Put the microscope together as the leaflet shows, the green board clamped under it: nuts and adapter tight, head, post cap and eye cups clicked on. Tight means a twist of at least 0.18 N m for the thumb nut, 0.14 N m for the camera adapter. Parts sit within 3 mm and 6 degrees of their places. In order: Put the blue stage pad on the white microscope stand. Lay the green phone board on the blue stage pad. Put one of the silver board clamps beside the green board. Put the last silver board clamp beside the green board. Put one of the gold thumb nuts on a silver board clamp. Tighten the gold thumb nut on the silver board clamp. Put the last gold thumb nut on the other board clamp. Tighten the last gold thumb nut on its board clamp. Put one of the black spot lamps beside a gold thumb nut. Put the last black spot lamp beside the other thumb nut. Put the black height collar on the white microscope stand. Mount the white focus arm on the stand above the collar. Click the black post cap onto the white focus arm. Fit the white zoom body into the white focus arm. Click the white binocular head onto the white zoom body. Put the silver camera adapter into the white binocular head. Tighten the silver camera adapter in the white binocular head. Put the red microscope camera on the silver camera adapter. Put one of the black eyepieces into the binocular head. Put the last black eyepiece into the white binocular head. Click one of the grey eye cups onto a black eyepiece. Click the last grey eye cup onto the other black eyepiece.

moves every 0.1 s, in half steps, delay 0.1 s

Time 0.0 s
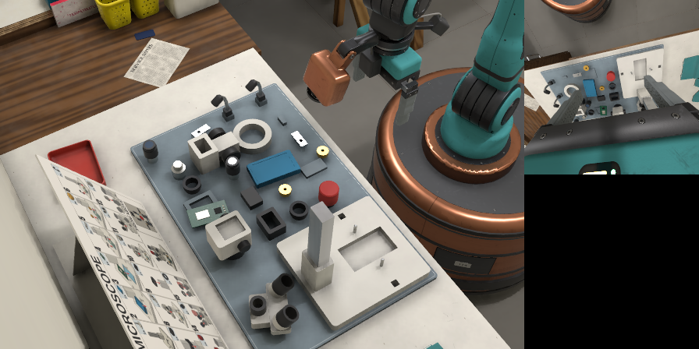C553 R547726455500600500553500415110

R502498502
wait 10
R494502503500494500500
R486508504500488500500
R477518507500482500500
R471524510500476500500
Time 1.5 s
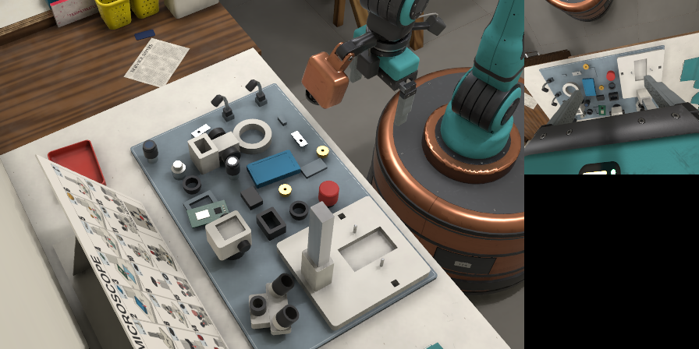C553 R546727455501600501557500418110

R468532514500470500500
R462536515500464500500
R458540515500460500500
R454542516498458500500
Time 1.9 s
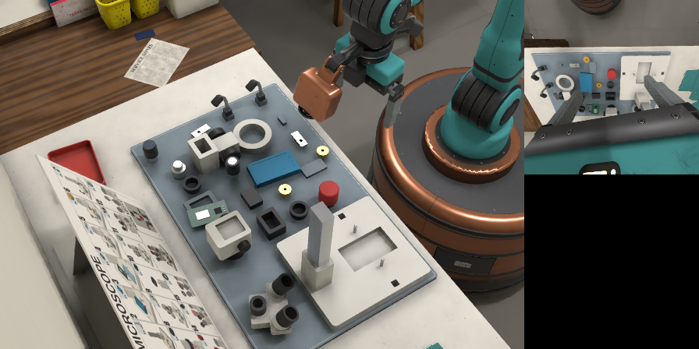C553 R540733457501600501571500430110

R454544516498456500500
R454544518498456502500
R454544518500456502500
R454544516500456502500
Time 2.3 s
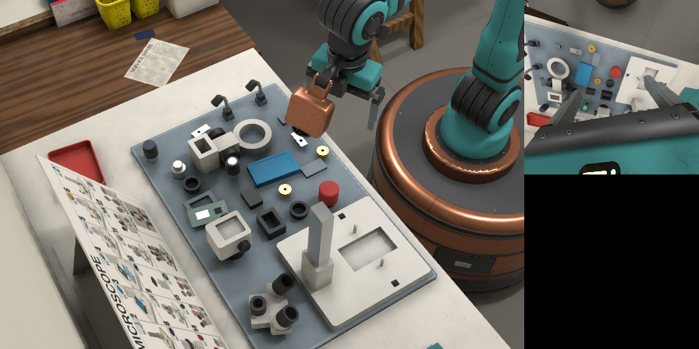C553 R531741460500600500587500451110

R454544516500456500500
R454544516500456500500
R454544516500458500500
R456546516500458500500
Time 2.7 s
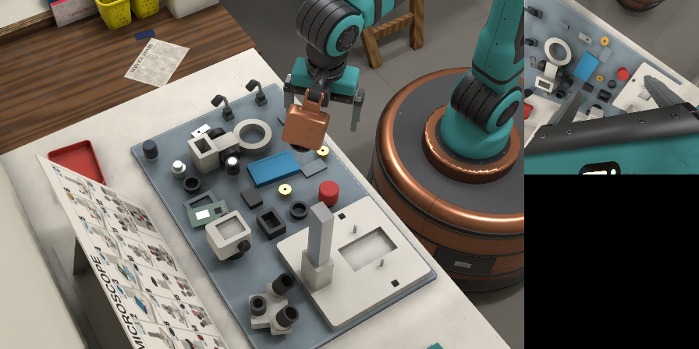C553 R523749462500600500597500477110

R456544516500458500500
R454542520500456500500
R454540520500456502500
R454542518500456502500
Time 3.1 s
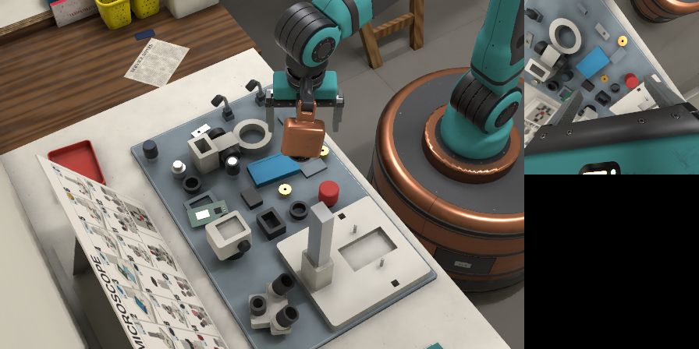C553 R515757465501600500600499503110

R453544514500458502500
R455548514500458500500
R457556514500462500500
R465564511500466500500
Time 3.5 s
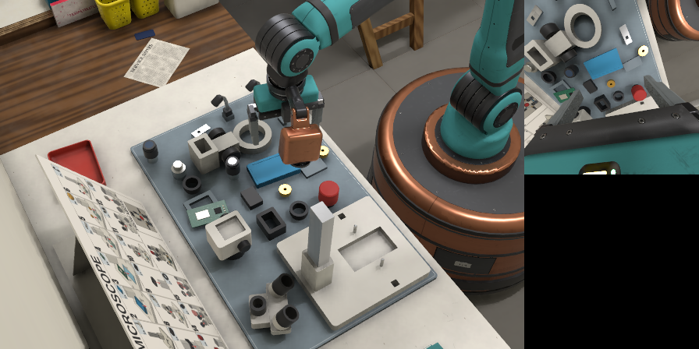C553 R506766467500600500596500529110

R479564507500478500500
R491560505
R497548504
R496534502
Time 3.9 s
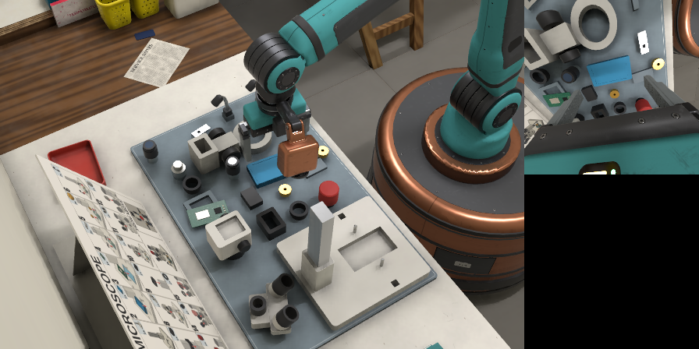C553 R502777468501600501591499541110

R498518500
R498508500
R500500500
hold
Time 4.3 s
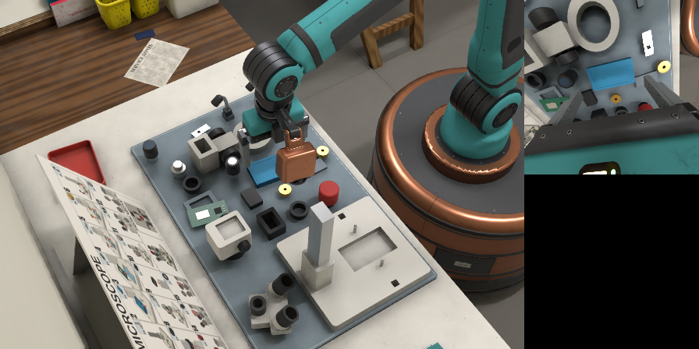C553 R501781469500600501591499541110

hold
hold
hold
R502496502
R502494502
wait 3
R502510502
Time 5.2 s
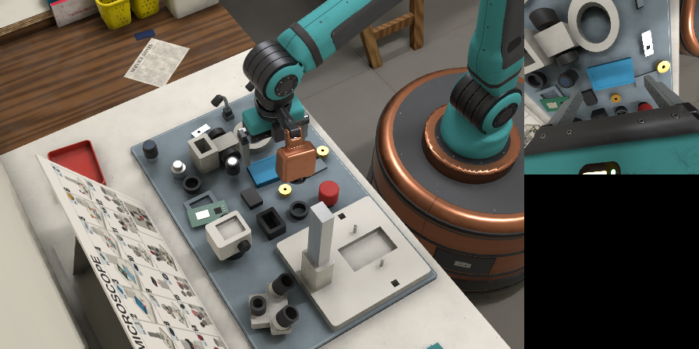C553 R502780469500600500591500541110

R502520502
R502534504
R502540504500498502500
R502546504
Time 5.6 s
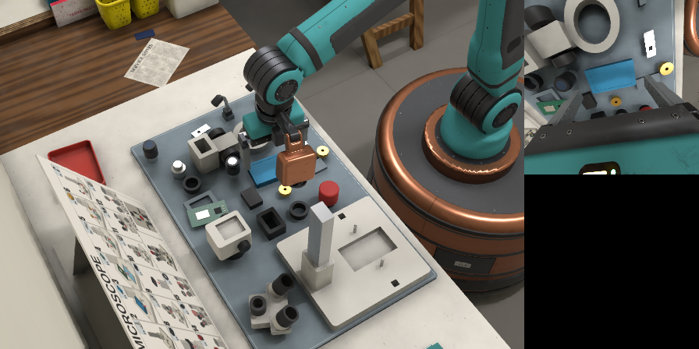C553 R502784469500600500591500541110

R502544500
R502536500
R502528500
R502514502
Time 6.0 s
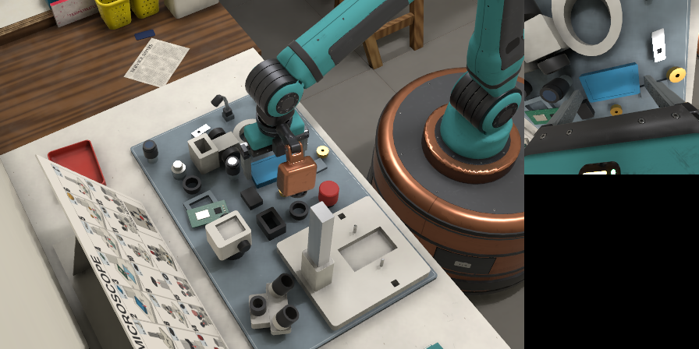C553 R502792469500600501591500542110

hold
hold
R502498502
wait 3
R500498500498500500460
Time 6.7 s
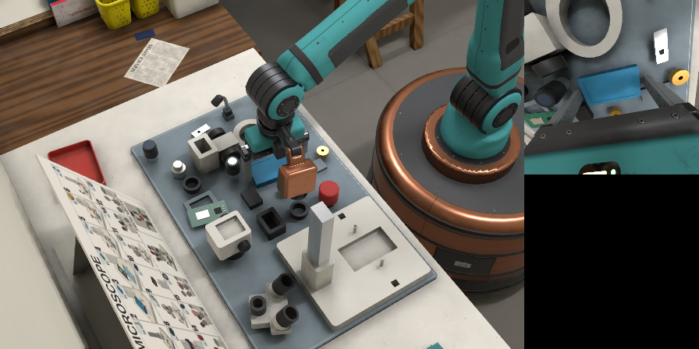C553 R502794469499600501591500542110

R498498498498500500460
R500500498500500500460
R502500500500500500490
R502500500500500500490
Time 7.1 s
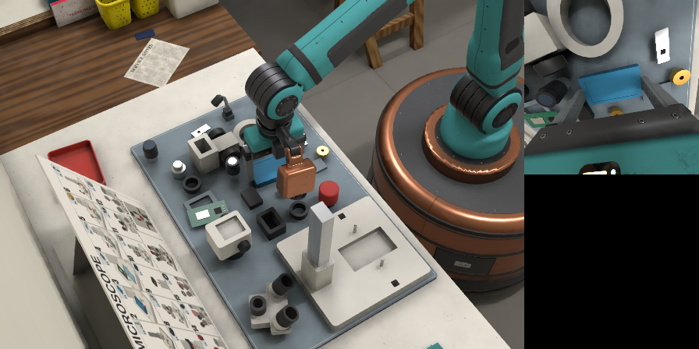C553 R502794469500600500591500541099

R502500500500500500490
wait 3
R502486500
R502474500
R502454500
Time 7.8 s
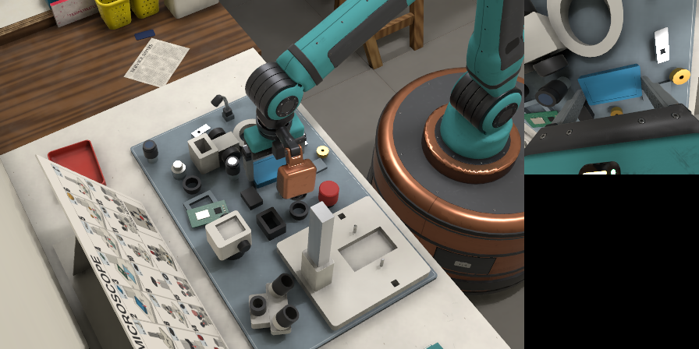C553 R502793469500600501591500541099

R502444500
R509434493
R520434483500498500500
R544448468500494500500
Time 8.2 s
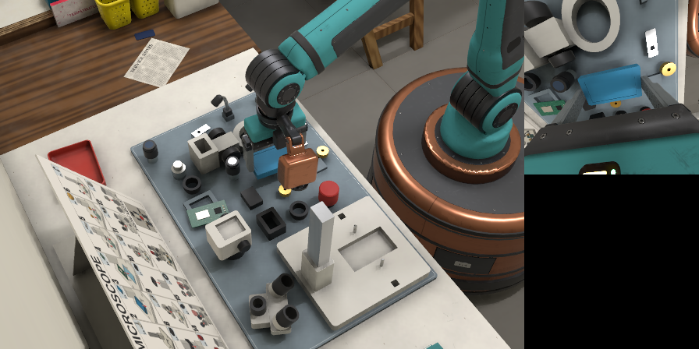C553 R502784468499600500591500542099

R567468453500490500500
R579482440498488500500
R580488431498488500500
R578492430498490498500
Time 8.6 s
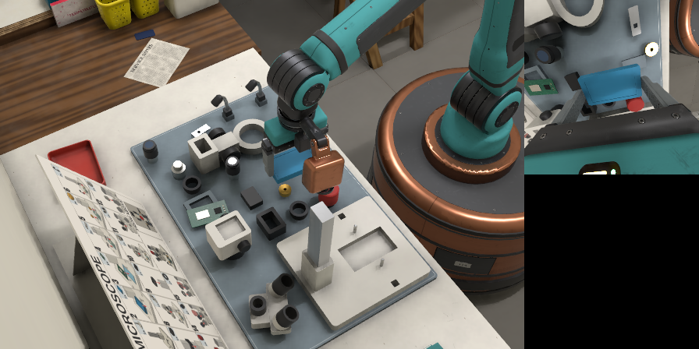C553 R513778460499600500588501547099

R575494428500492498500
R571496426500494498500
R568498421
R566500417498496500500
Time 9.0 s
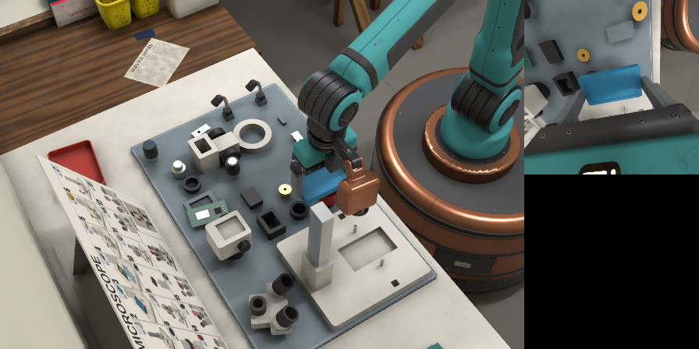C553 R526778447499600501586500551099

R562504415
R562504414
R562504414
R558504418500500498500
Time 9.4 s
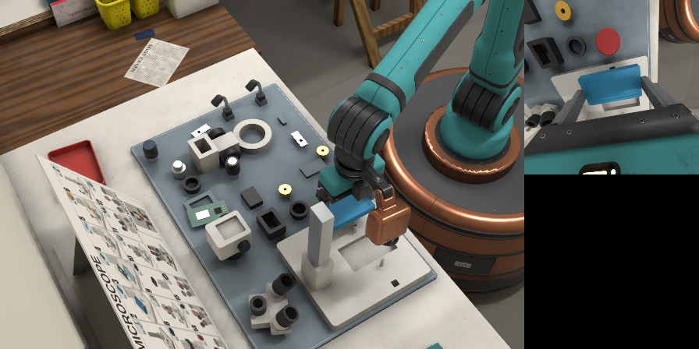C553 R537779432499600500585501552099

R551506429
R538516449
R524526467
R512532486
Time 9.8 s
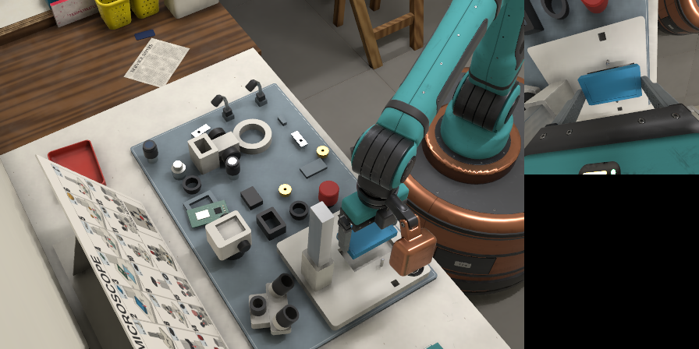C553 R546781420500600501585500552099

R504530498
R501526504
R498520502
R500512500
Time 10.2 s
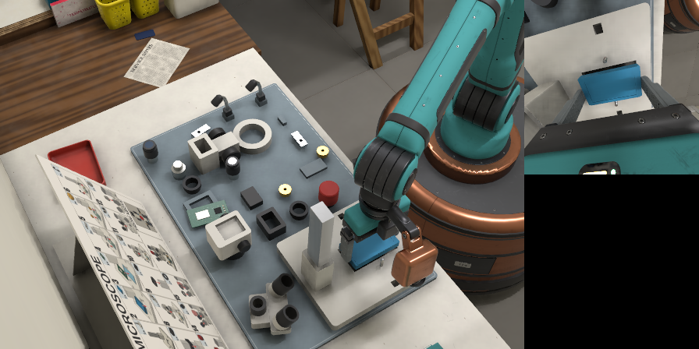C553 R546787418500600500585500552099

R500504502
hold
hold
hold
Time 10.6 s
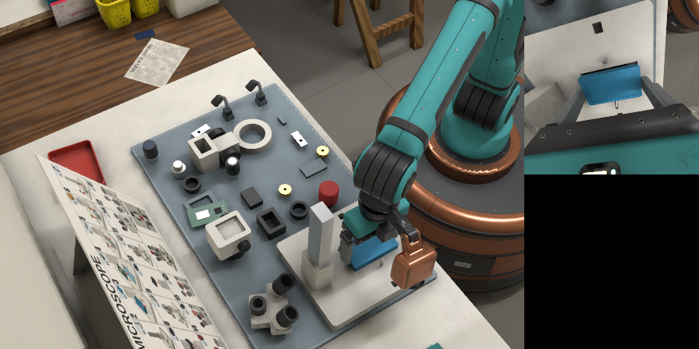C553 R546788418500600500585500552099

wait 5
R499496504
hold
R499498506
R501500506500500502500
hold
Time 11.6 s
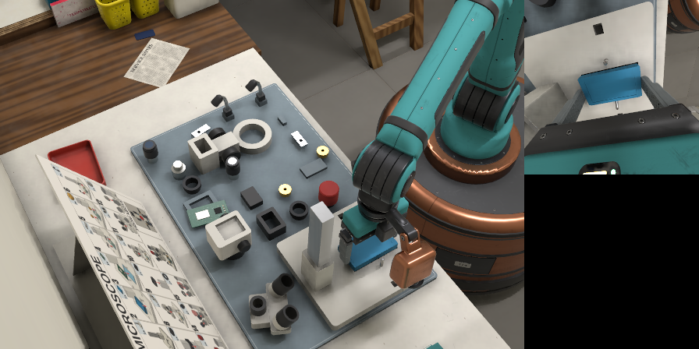C553 R546788419500600500585500552099

hold
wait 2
R502498504
hold
R504498503
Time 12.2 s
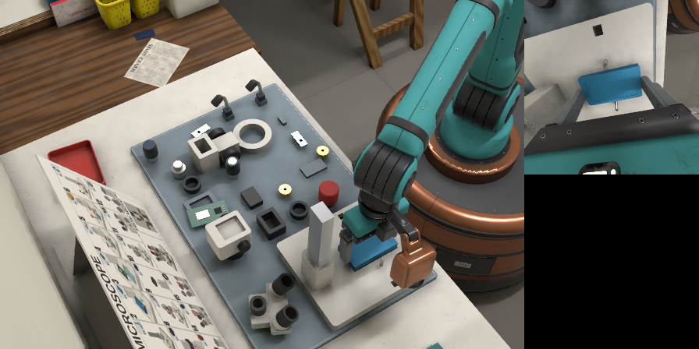C553 R546788419499600501585501552099

R502498504
hold
hold
R500498502
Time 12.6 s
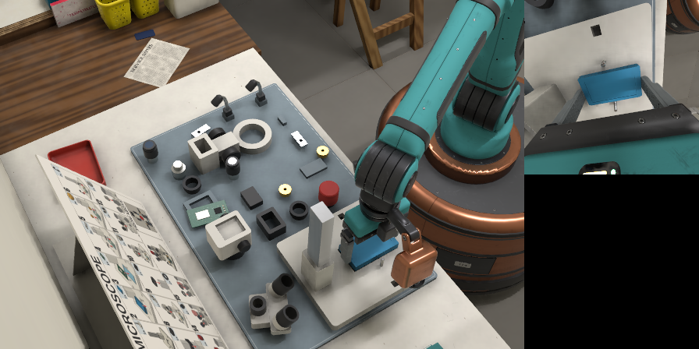C553 R547789419499600501585501552099

hold
hold
R500494502
R500492502
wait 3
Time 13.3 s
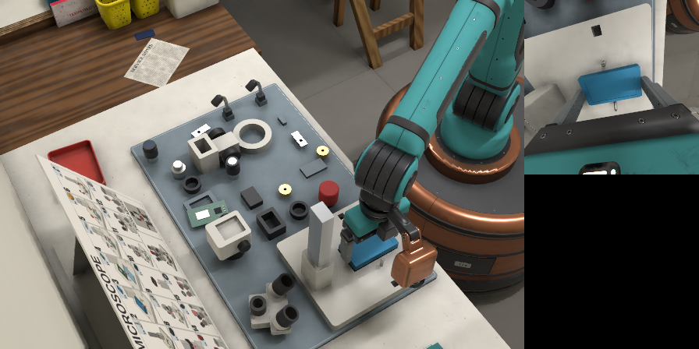C553 R547788419499600501585501552099

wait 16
R500498502
hold
R500500502
hold
R500498502
hold
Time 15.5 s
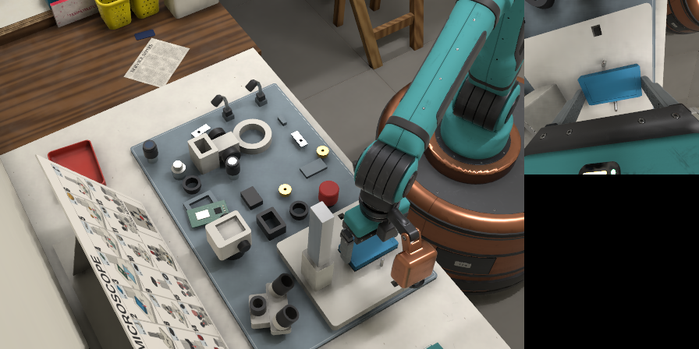C553 R546789419499600501585501552099

hold
R498496500
R498494498
hold
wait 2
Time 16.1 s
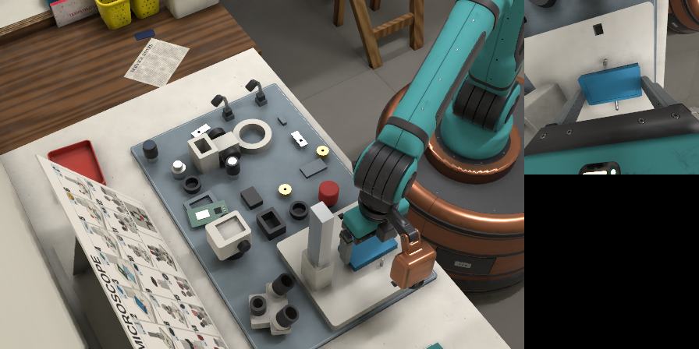C553 R546788419499600501585501552099

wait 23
R501498504
hold
hold
hold
hold
hold
hold
hold
hold
hold
hold
R502496502
hold
hold
hold
R500498502
hold
hold
hold
hold
R501498504
hold
hold
R500498502
hold
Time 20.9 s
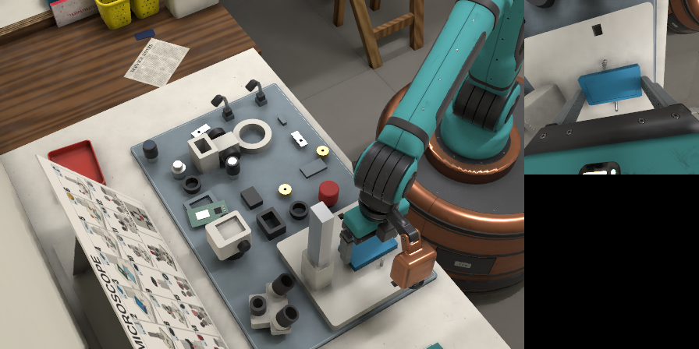C553 R546789419499600501585501552099

R500500502
hold
R500498502
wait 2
R500498502
R500502502
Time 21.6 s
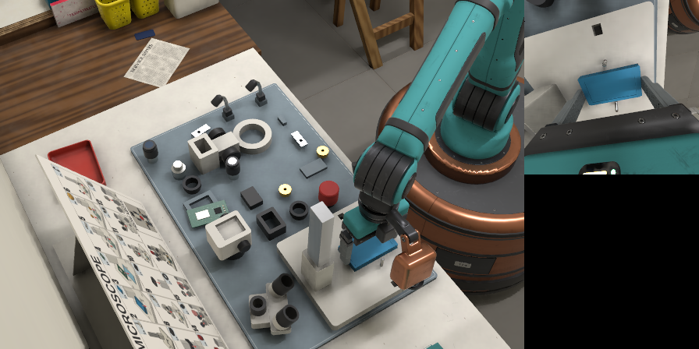C553 R546789419499600501585500552099

R500504502
R500506502
R500504502
hold
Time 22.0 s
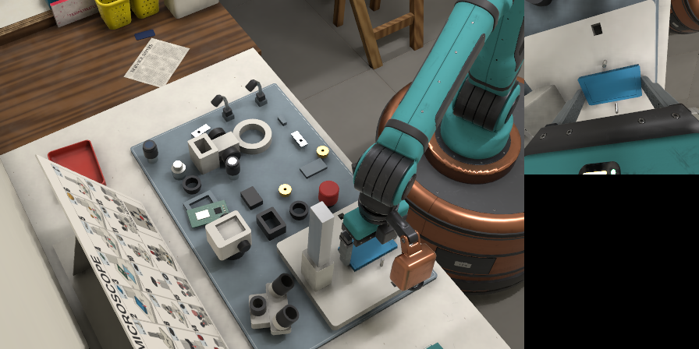C553 R546790419499600500585501552099

R500500502
hold
hold
R500498502500500500514
R500498502500500500507
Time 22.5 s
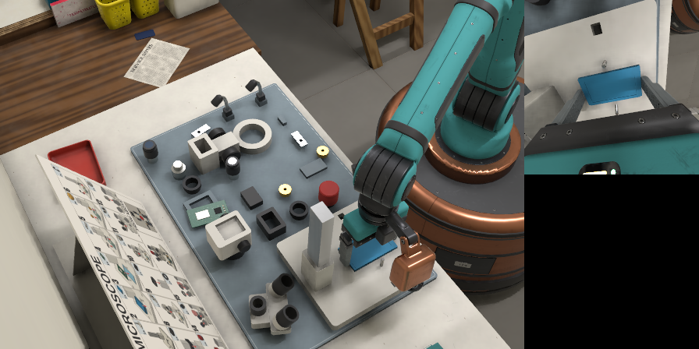C553 R546791419499600501585501552099

hold
hold
R502496504
hold
hold
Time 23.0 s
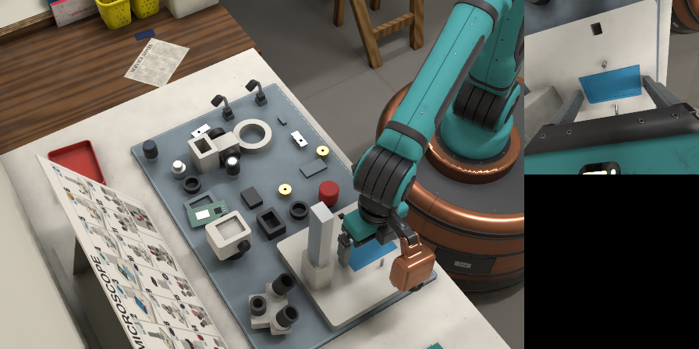C553 R546791419499600501585500552106

hold
hold
R498484500
R496470501
R496452502
